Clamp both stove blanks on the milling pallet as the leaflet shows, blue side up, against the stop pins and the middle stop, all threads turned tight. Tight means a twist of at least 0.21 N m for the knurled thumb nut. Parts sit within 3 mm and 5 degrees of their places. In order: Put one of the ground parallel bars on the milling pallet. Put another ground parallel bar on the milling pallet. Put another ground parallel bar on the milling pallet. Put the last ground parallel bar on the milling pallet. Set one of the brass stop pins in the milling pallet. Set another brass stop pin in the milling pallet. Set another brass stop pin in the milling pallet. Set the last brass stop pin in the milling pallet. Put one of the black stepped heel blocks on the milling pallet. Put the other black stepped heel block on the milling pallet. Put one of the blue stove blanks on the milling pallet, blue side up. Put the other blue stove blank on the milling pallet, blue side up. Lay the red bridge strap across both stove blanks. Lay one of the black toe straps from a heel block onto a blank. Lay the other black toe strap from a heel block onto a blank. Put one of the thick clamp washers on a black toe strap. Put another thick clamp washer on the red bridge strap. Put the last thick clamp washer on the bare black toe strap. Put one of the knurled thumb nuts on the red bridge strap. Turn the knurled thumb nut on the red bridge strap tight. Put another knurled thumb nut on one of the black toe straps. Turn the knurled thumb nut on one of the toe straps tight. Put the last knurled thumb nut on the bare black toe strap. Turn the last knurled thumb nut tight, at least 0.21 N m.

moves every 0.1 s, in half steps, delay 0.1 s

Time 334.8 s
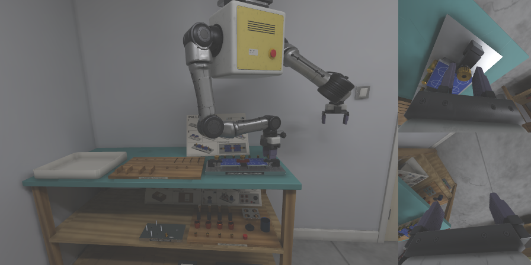C512 R694552523500600500593500464094e645501458 L588586485500600500540500409036e510537459

L500500500502386501500
L500500500502386501500
L502500501501386498500e541476436
L500498500501386498500
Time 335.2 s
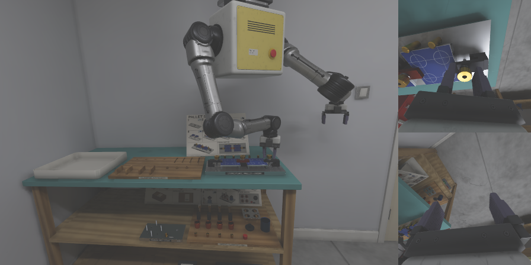C512 R694552523500600500593500464094e645501458 L588586485500600500594500466036e518534443

L500498500500384500500
L501500498500384500500e551466445
L500500500502390501463
L499500502502416501500
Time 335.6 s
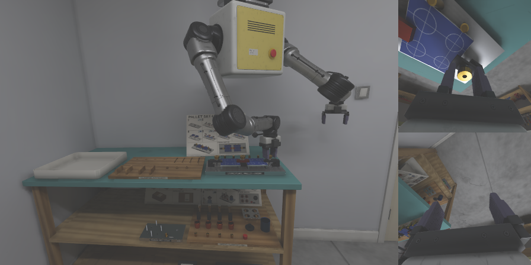C512 R694552523500600500593500464094e645501458 L588586485500600500589500546036e527528431

L501498498500446500500
L500500500500474500500
hold
L500500500
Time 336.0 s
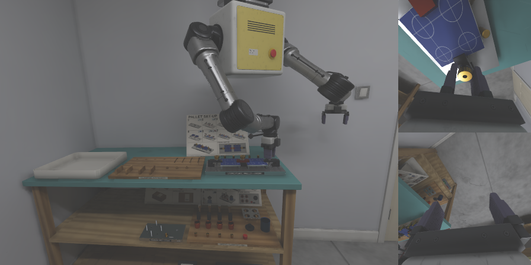C512 R694552523500600500593500464094e645501458 L588586485500600500568500573028e534523426

hold
L500500500500500500500
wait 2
L500500500500548500500e472520520
L500500500500596500500
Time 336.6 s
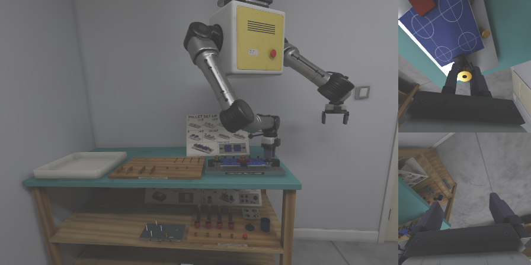C512 R694552523500600500593500464094e645501458 L588586485500600500569500572027e534523426

L500500500500620500500
L500500500500620500500e444538559
L500500500500622500500
L500500500500622500500
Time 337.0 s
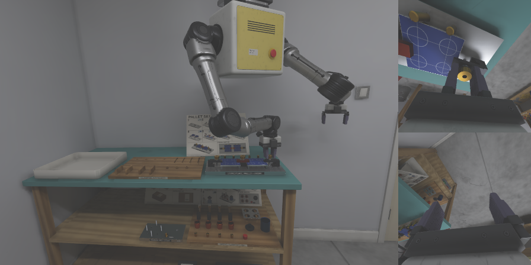C512 R694552523500600500593500464094e645501458 L588586485500600500600500498027e524530435

L500500500500622500500e454526572
L500500500500622500500
L500500500500620500500
L500500500500620500500e465514585
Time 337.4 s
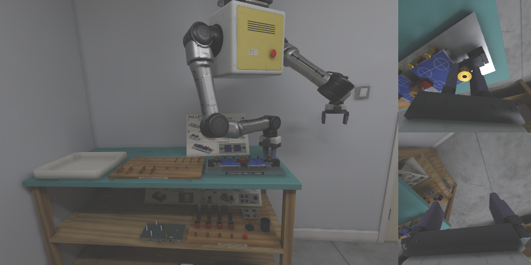C512 R694552523500600500593500464094e645501458 L588586485500600500563500422027e514536449

L500500500500620500500
L500500500500622500500
L501500498500622500500
L501500498500612500510
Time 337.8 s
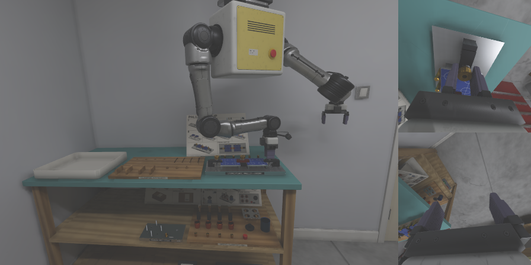C512 R694552523500600500593500464094e645501458 L588586485500600500483500402027e508538467

L501500498500572500509
L501500498500530500500
hold
hold
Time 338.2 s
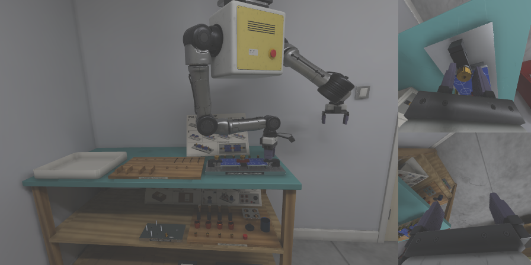C512 R694552522500600500593500464094e645501458 L588586485500600500442500418036e506537478

hold
L500500500500492500500
L500500500500454500500
L500500500500412500500e507506440
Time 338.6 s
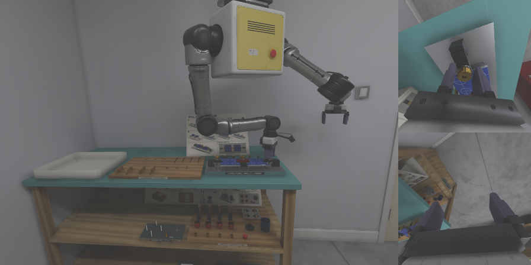C512 R694552523500600500593500464094e645501458 L588586485500600500447500415036e506537478

L500500500500390500500
L501500503501386498500
L500500500500384500500
L499500497500384500500
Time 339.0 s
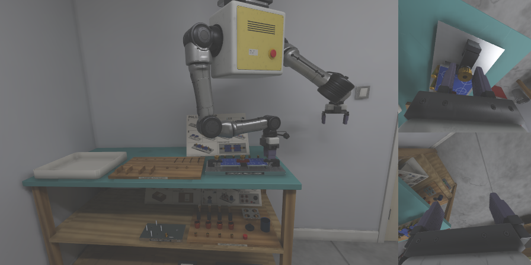C512 R694552523500600500593500464094e645501458 L588586485500600500520500402036e509538463

L500500500502384501500e531488425
L500500500502386501500
L500500500500386500500
L501498498500386500500
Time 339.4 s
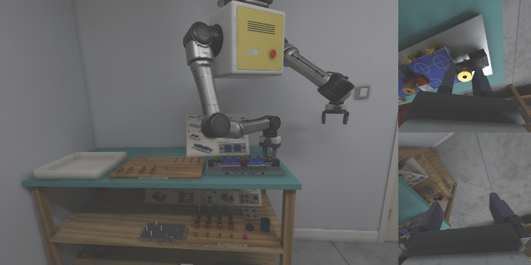C512 R694552523500600500593500464094e645501457 L588586485500600500585500448036e515535447

L500498500500384500500e546472439
L502498501502386501500
L499500502502386501500
L501500498500390500464
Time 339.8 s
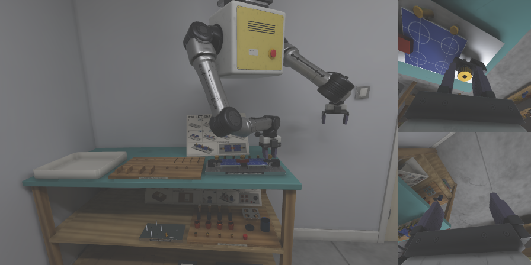C512 R694552523500600500593500464094e645501457 L588586485500600500596500527036e525530434

L500500500500414500500e540472466
L500500500500446500500
L499500502502474501500
hold
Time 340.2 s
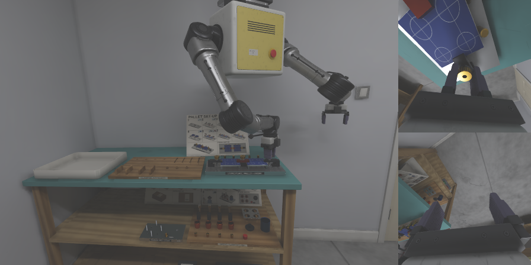C512 R694552523500600500593500464094e645501457 L588586485500600500569500572027e533524426

hold
hold
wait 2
L499500502500548500500
L499498502500596500500e450534539
